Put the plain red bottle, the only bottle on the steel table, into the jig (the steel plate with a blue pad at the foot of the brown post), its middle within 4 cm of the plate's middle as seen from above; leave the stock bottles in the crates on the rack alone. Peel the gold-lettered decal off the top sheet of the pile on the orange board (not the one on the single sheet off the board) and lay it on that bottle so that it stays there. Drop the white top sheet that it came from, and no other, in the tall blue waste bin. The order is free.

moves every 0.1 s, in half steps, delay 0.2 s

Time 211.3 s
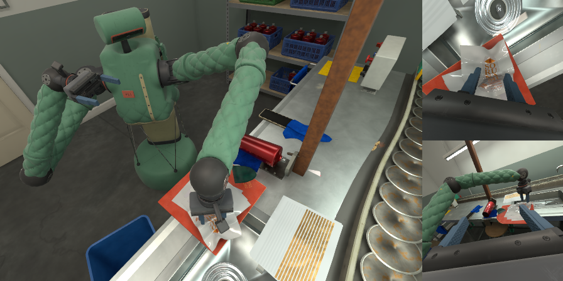C545 R405587407595510469468509406110e283680395 L491649320499600497401498488050e529570441

L500494500501464498500
L500494500501464498503e483504481
L500494500503466499500
L500496500502470501500
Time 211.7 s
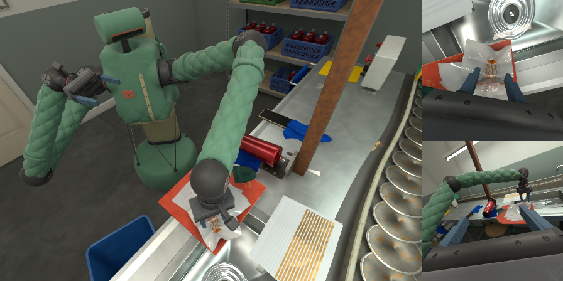C545 R405587407595510469468509406110e283680395 L491649319500600499408499461053e527567440

L500496500500478500500
L499496502501484498500
hold
L497496501500498500500
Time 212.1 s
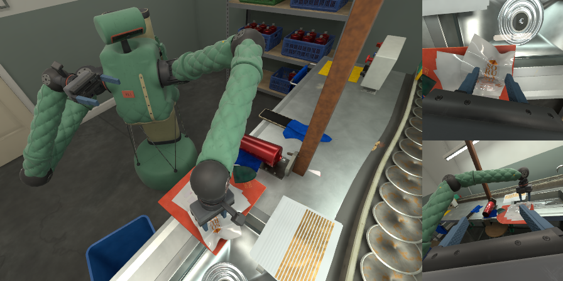C545 R405587407595510469468509406110e283680395 L492649319500600500418500442056e525566439

hold
L499496502
L499496502
L500502500500506500500
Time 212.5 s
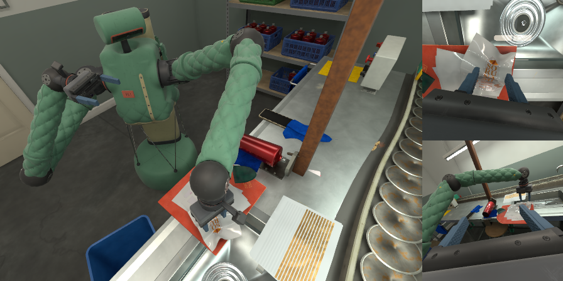C545 R405587407595510469468509406110e283680395 L492649319500600500421500439056e525566439

L501508498500510500500
L504512497500512500500
L504514497500514500500
L504514497498514499500
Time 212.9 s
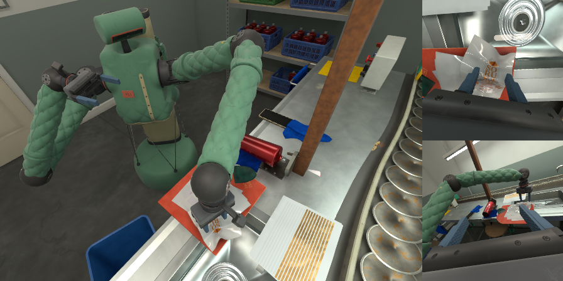C545 R405587407595510469468509406110e283680395 L492650318500600500418500443056e525567438

L504514497498512499500
L501516498500510500500
L501520498500508500500e497530479
L500524500e499530479
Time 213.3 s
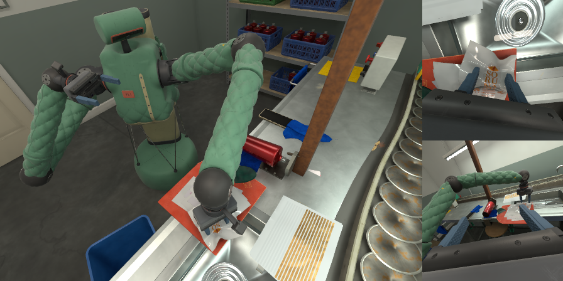C545 R405587407595510469468509406110e283680395 L494654317500600500413500452056e525569437

L499524502500502500500
L497516501
L499512502
L499510502
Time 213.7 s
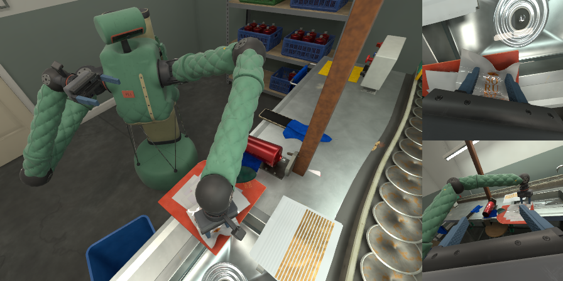C545 R405587407595510469468509406110e283680395 L494660317500600500411500454056e526572436

L498510504
L499510502
hold
hold
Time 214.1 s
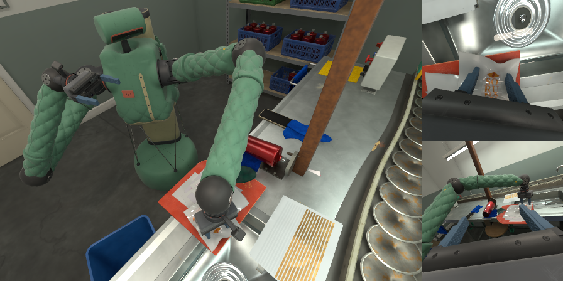C545 R405587407595510469468509406110e283680395 L494661317500600500411500454055e526573436

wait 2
L499506502
L499504502498500499496
L499502502
L499502502500500500490
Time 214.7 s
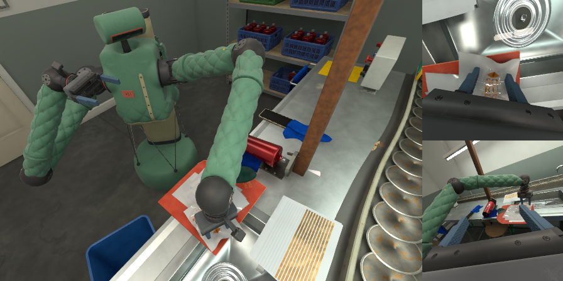C545 R405587407595510469468509406110e283680396 L494661317500600500411500454055e526573435

hold
L498502504498500499496
hold
L498502504500500500495
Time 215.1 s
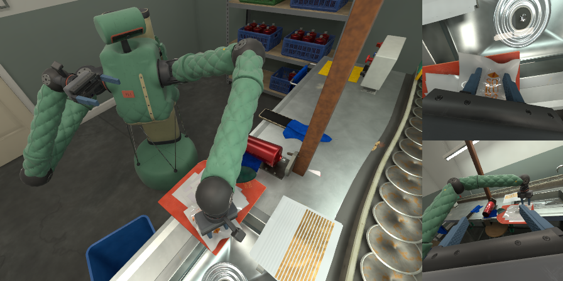C545 R405587407595510469468509406110e283680395 L494661316500600500411500454042e526573435

hold
L499502502500500500495
hold
L499502502500500500494
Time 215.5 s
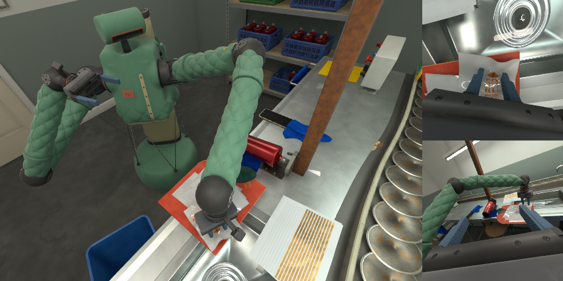C545 R405587407595510469468509406110e283680395 L494661317500600500411500455033e526573436

hold
hold
hold
L499502502501500498495
L499502502501500498490
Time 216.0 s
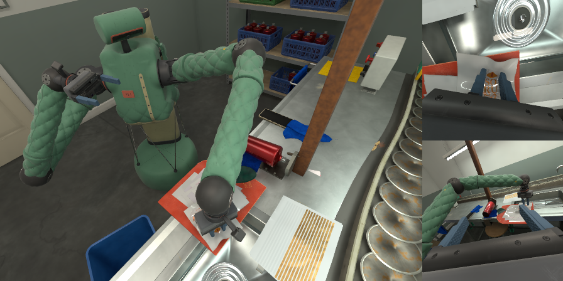C545 R405587407595510469468509406110e283680395 L494661316499600500411500455028e526573436

hold
L500504504498500499495
hold
L498502504500498500494
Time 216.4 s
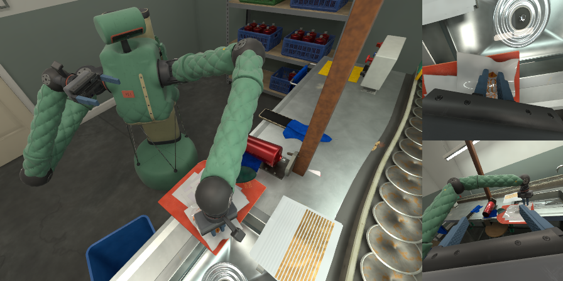C545 R405587407595510469468509406110e283680395 L494661316500600500411500455019e526573435

L499504502
L497504501500500500497
hold
L499502502
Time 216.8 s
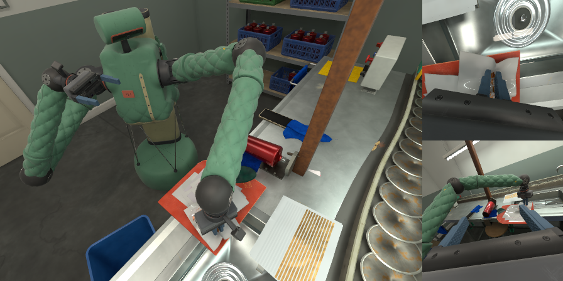C545 R405587407595510469468509406110e283680395 L494661317500600500411500454010e526573436

L499504502
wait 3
L499502502500500500504
L499504502
L499504502500500500509
hold
L499502502501500498511
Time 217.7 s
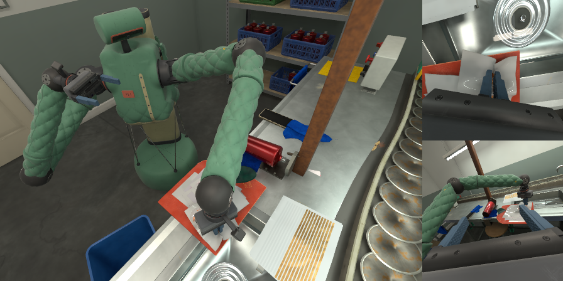C545 R405587407595510469468509406110e283680395 L494661317500600500411500455006e526573436

hold
L499504502500500500506
hold
L498502504500500500505
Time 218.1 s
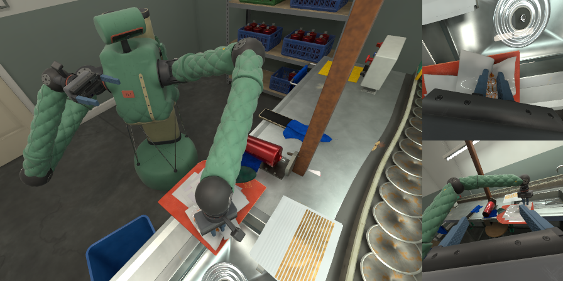C545 R405587407595510469468509406110e283680395 L494661316500600500411500455025e526573435

hold
L499504502
hold
hold
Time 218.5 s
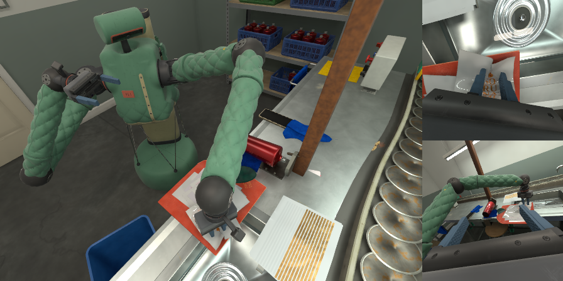C545 R405587407595510469468509406110e283680395 L494661316500600500411500455030e526573436

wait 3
L498498504
L498492504
L499492506
L498490508
L498490510
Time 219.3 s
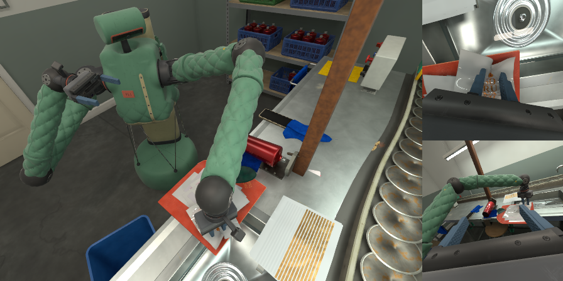C545 R405587407595510469468509406110e283680395 L494661317500600500411500455030e526573436

L498490508
L499494506
hold
hold
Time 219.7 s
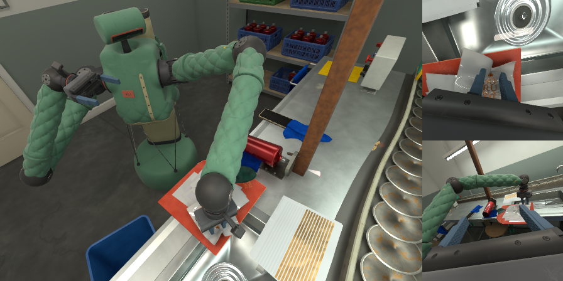C545 R405587407595510469468509406110e283680395 L494659318500600500411500455030e527572437

hold
L497494501500500500495
L499494502500500500490
hold
L498498504498498499495
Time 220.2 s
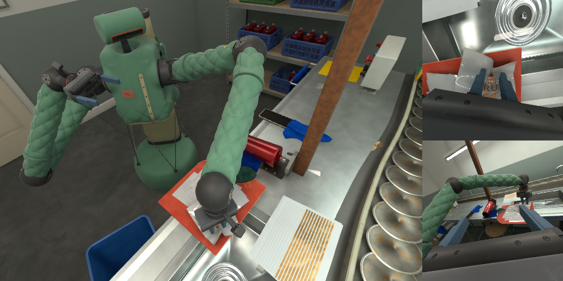C545 R405587407595510469468509406110e283680395 L494659318500600500411500455026e527571437

hold
L497494501500500500495
L497496501e495520482
hold
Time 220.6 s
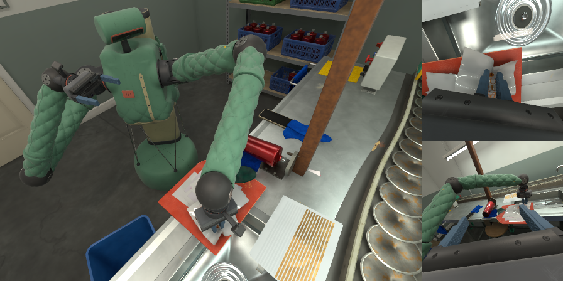C545 R405587407595510469468509406110e283680395 L494659318500600500411500454015e527571438

hold
L499494502500500500490
hold
hold
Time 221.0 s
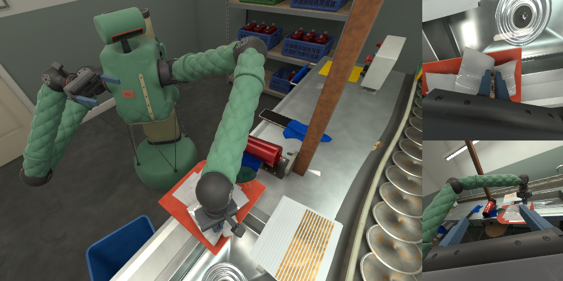C545 R405587407595510469468509406110e283680395 L494660318500600500411500454010e527572437

hold
hold
hold
L496486503
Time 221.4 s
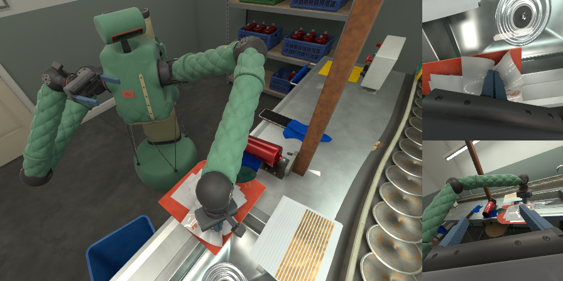C545 R405587407595510469468509406110e283680395 L494659318500600500411500454002e527572437

L496472505
L496464505
L496464505
L496466503
L496466503
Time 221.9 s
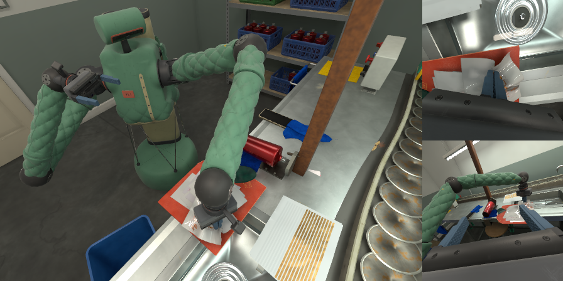C545 R405587407595510469468509406110e283680395 L493655319500600500411500454002e527570438

L496466505
L496464505
L496466503e490504489
L496470503e491506487
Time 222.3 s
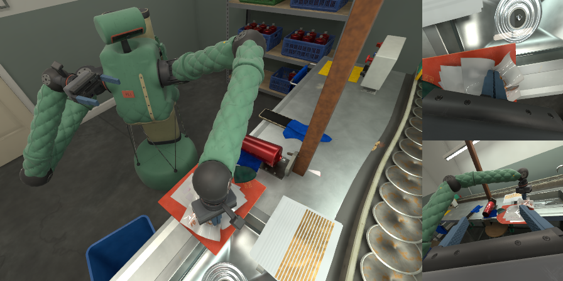C545 R405587407595510469468509406110e283680395 L493648319500600500411500454002e526567440

L496482503e492508485
Le492510485
hold
hold
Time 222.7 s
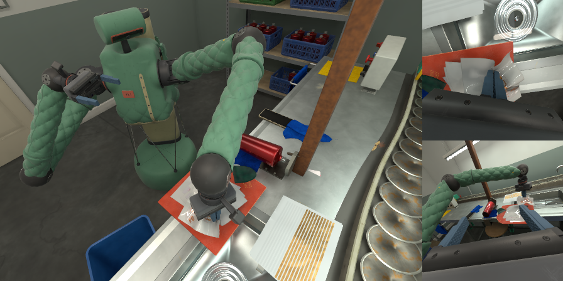C545 R405587407595510469468509406110e283680395 L492643319500600500411500454002e526566441

hold
hold
hold
hold
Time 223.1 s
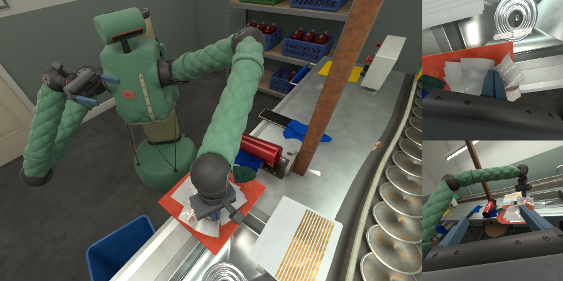C545 R405587407595510469468509406110e283680395 L492643319500600500411500454002e526566441

hold
hold
R503502493493498501500 L493492506501508498500
R509506480485498504493 L488488507501516498500
R514512467475496506500 L482484509498522499500
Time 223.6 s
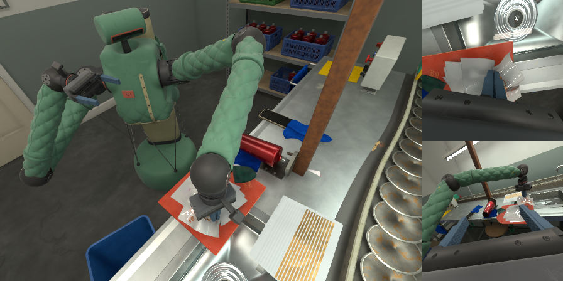C545 R405587407595510469468509406110e283680395 L492643319500600500411500454002e526566441

R519518456470494508495 L480484510500528500500
R522520453465494508500 L479484512500530500500
R525522448463494507495 L476484513500532500500
R525522448463494509500 L476482513500532500500e500512491
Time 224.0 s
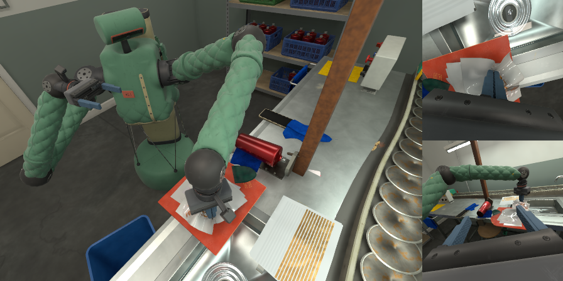C545 R408590400595509470471492405098e281682397 L489641321500600500405500469002e526565441

R524522449464494510494 L476482513500530500500e500514487
R525520448463494509500 L476484513500530500500
R524522449463494507495 L477482511500532500500
R521522450463494509500 L477482511500532500500
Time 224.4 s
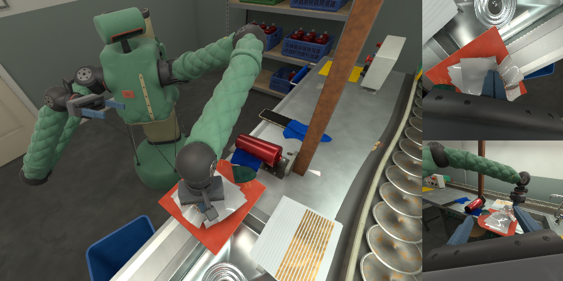C545 R414595388596508472477464409087e278683399 L485638323500600500400500492002e527565443

R522522448463494509495 L476482513500532500500
R524520449464494510500 L476482513500530500500
R525522448463494509495 L479482512500530500500
R525522448463494509500 L479482512500530500500e495514487
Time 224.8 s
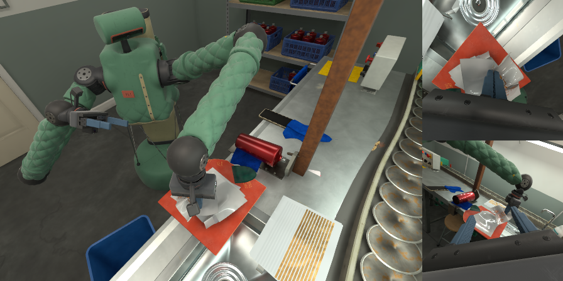C545 R420601376596508475485439422077e276682399 L480635326500600500401500515002e528564443

R525522448464494510495 L476482513500532500500e496514485
R525520448463494509500 L476482513500532500500e493510486
R522520448463494509494 L476482513500530500500e492506485
R522524448464496510500 L477482511500530500500e492508485
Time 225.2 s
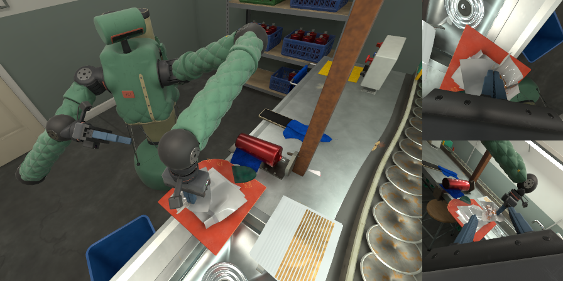C545 R425606364597509477494420441067e277679397 L476632328500600499407500538002e528564444

R525522448463494509495 L477482511500530500500e492508485
R527524448463494509500 L482488509500524500500e493510486
R528524445463494509494 L488490507500516500500
R539530441465494508500 L493492506
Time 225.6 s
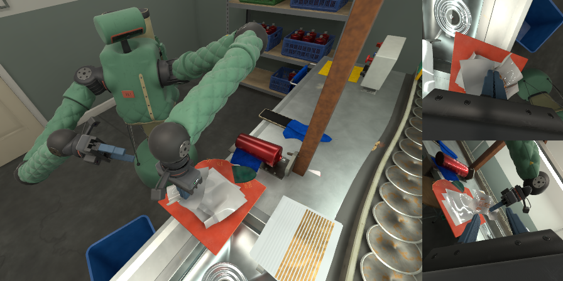C545 R431612352597510479502406465056e279677396 L471629330500600500418500558002e528564444

R549538434468496507500 L496494503500502500500
R557542436477498507500
R557540445487498505500
R547530460493500501500
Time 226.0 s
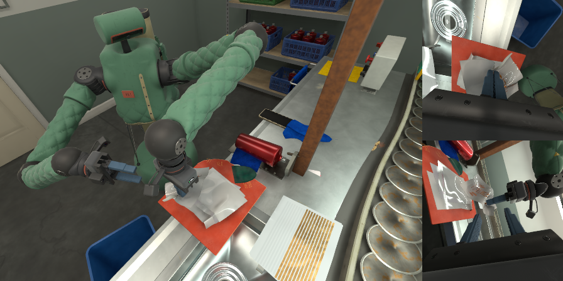C545 R439619339598511481510401491050e287676393 L470628331500600500423500564002e528564444

R532520475 L498496504
R513508491
R503500499500500500500
L497496501
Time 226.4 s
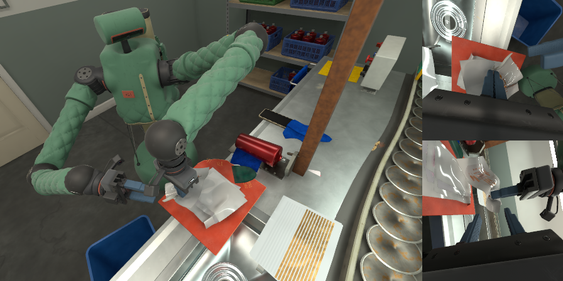C545 R449627329597512481512401497050e297677391 L470628331500600500423500564002e528563444

hold
hold
hold
R496494503
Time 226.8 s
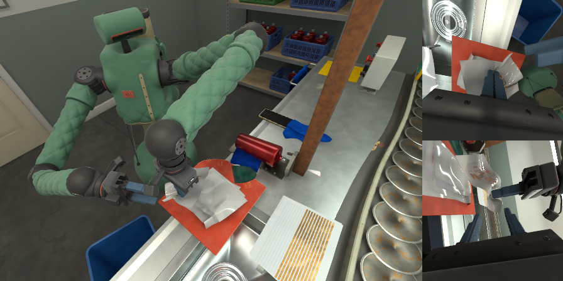C545 R450627328597512481512401497050e297678391 L470628331500600500423500563002e528563444

R496492505
R496492505
hold
hold
R501498503500500500506
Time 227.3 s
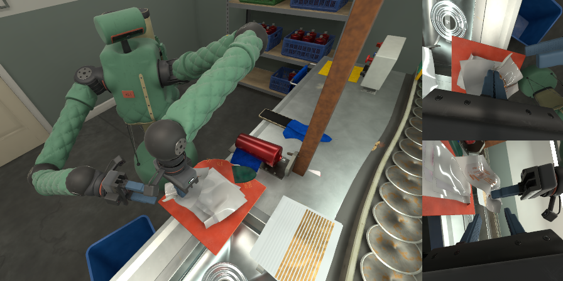C545 R450627329597512481512401497050e297677391 L470628331500600500423500563002e528563444

R513502501
R524506500500500500508
R529506498
R528504498
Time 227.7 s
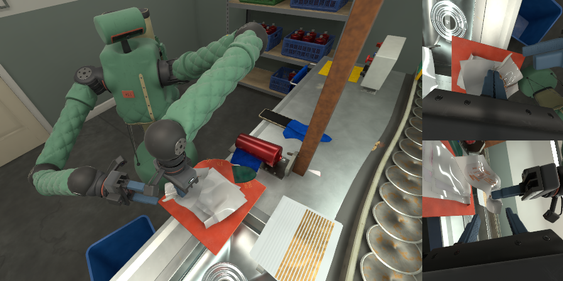C545 R452627329597512481512401497058e298677391 L470628331500600500423500563002e528563444

R527502499
R525502499
R525502499
R521500499
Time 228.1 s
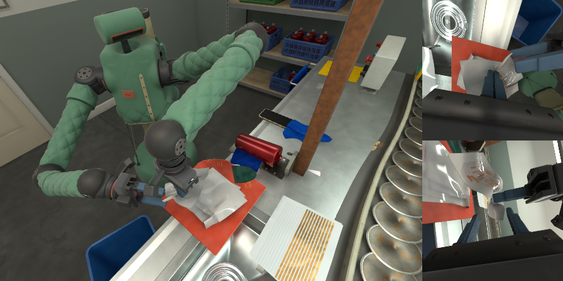C545 R458629328597512481512401497058e303677390 L470628331500600500423500563002e528563444

R513498501
hold
L496496503
R496496503498500499460
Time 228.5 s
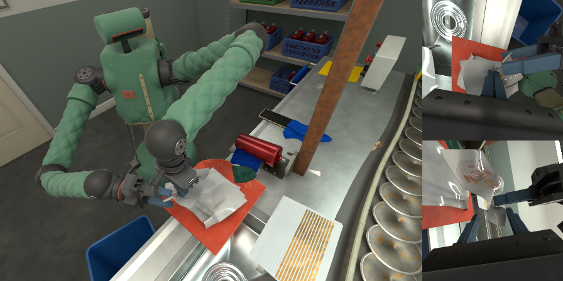C545 R462630327597512481512401497058e307677389 L470628331500600500423500563002e528563444

R497496501500500500460
R497496501500500500460
R499496502500500500460
R498498504500500500465
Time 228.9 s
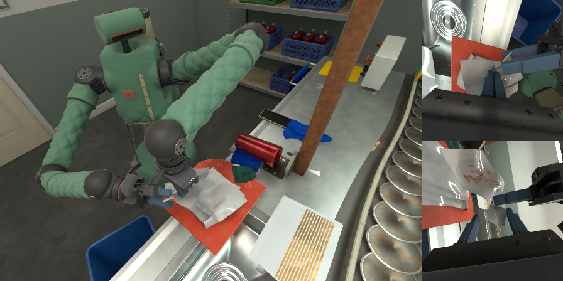C545 R462629327597512481512401497045e307677389 L470628331500600500423500563002e528563444

hold
hold
hold
hold
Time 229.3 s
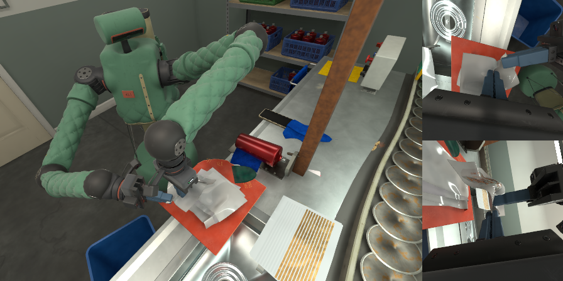C545 R462629327597512481512401497001e307677389 L470628331500600500423500564002e528563444

hold
hold
hold
hold
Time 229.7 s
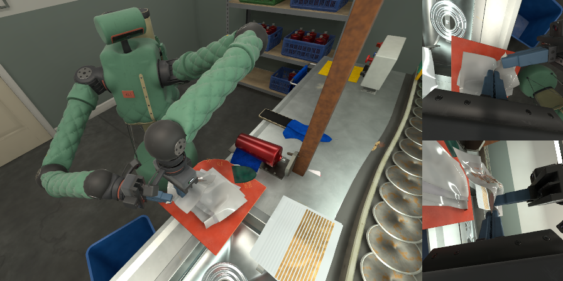C545 R462629327597512481512401497001e308677389 L470628331500600500423500564002e528563444

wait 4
L501488507
L505482513
L508478517
L509476518
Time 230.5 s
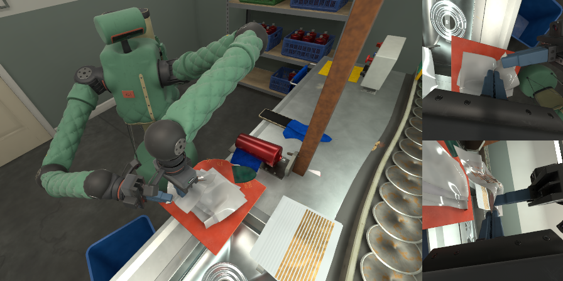C545 R462629327597512481511401497001e308677389 L470628331500600500423500564002e528563445

L511474519
L512472521
L509480524
R497498501 L509486522
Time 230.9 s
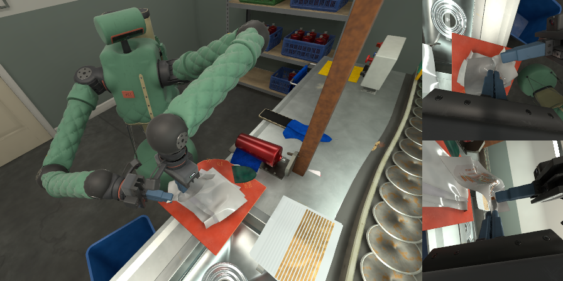C545 R462630327597512481512401497001e308677389 L471625334500600499423500564001e530562448

L510488520
L509488522e510512502
L509488524e512512503
L510486525e511508505
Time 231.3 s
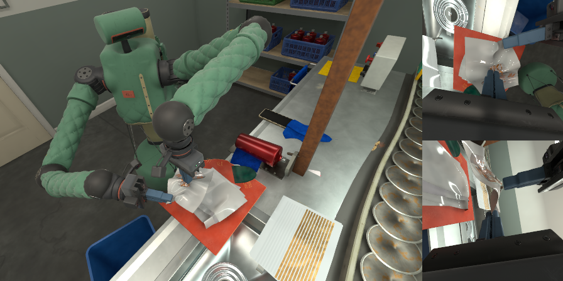C545 R462630327597512481512401497001e307677389 L474622338500600499423500563001e533561452

L512486526e508506506
L510488525e508508506
L509490522
L510490520
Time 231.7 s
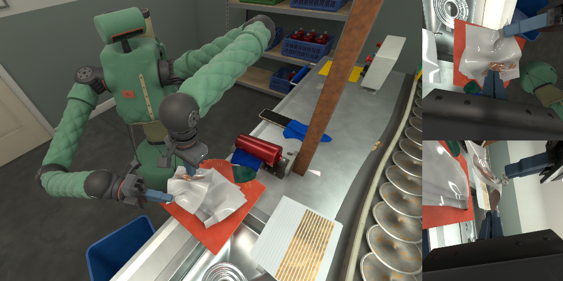C545 R462630327597512481512401497001e307677389 L477619343500600499423500563001e537561456

L505492513
L499494506
hold
R497496501
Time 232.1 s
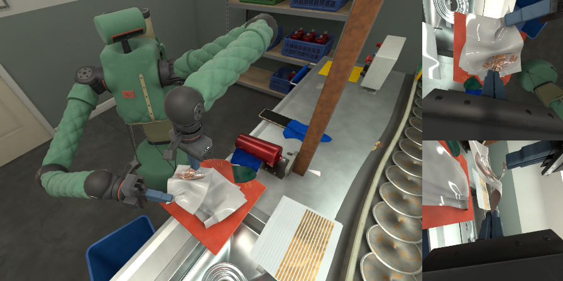C545 R462630327597512481512401497001e307677389 L479618347500600499423500563001e539561460

hold
hold
hold
L504494511
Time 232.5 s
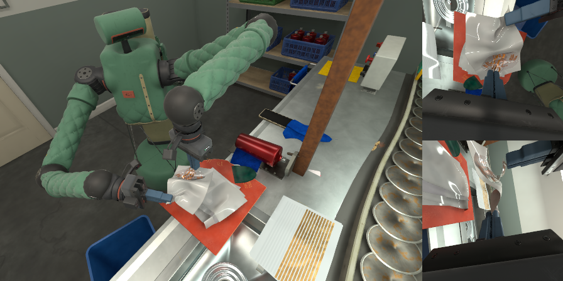C545 R462630327597512481512401497001e307677389 L479618347500600500423500564001e539561460

L510492520
L514492527
R498496504 L515492529
L513494528
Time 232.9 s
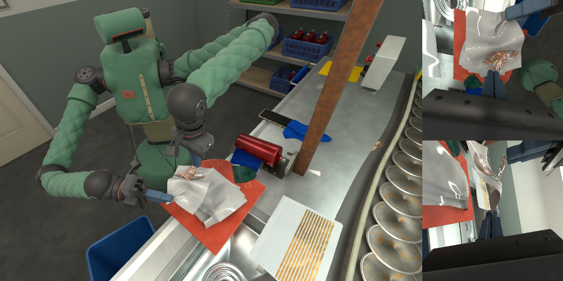C545 R462630327597512481512401497001e308677389 L481618350500600499423500564001e540561462

L514492527
L514492527
L514494527e514514507
L512492526e514516504
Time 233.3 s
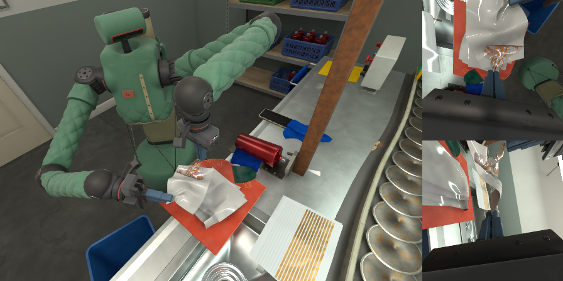C545 R462630327597512481512401497001e307677389 L485617355500600499423500564001e544562467

R497496501 L512492526
L512492526
L514492527
L514494527
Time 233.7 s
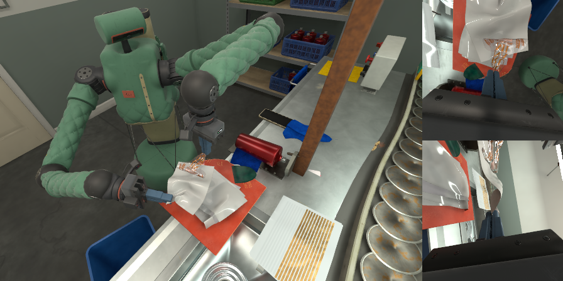C545 R462630327597512481512401497001e307677389 L488616360500600499423500564001e548564472

L513494528
L512492526
L512490526
L512492526
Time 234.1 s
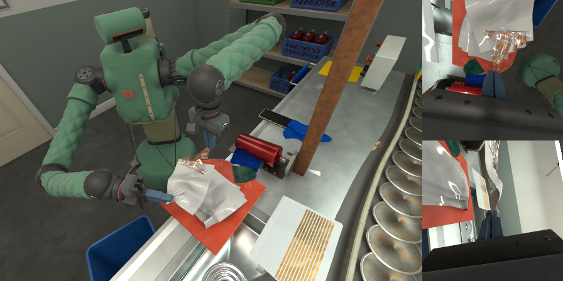C545 R462629327597512481512401497001e307677389 L492615366500600499423500564001e551565477

L514492527
L514492527
L514492527
L514494527e514518509
